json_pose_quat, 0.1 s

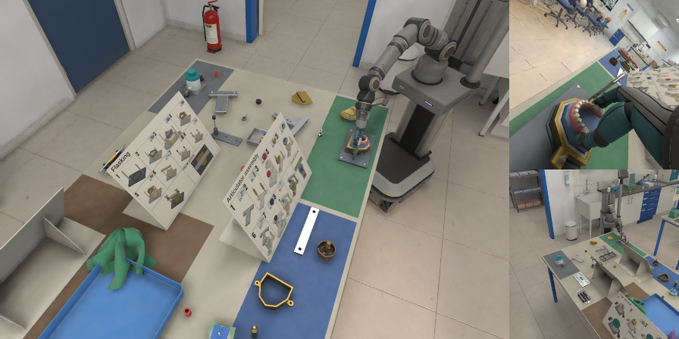R 653 99 62, -1 7 -100, 85 52 3, 57, tips 13 7 105, 17 76 107, 3 78 105. Base. Camera 1569 635 1032, -37 -52 -77, -81 59 -1
{"arm": {"position": [0.653, 0.099, 0.062], "rotation": [0.021, -0.488, -0.872, -0.029], "gripper": 0.057, "thumb": [0.013, 0.007, 0.105], "index": [0.017, 0.076, 0.107], "middle": [0.003, 0.078, 0.105]}, "base": [0.000, 0.000, 0.000]}

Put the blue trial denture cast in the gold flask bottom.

{"arm": {"position": [0.653, 0.098, 0.059], "gripper": 0.043, "thumb": [0.012, 0.020, 0.104], "middle": [0.003, 0.067, 0.104]}}
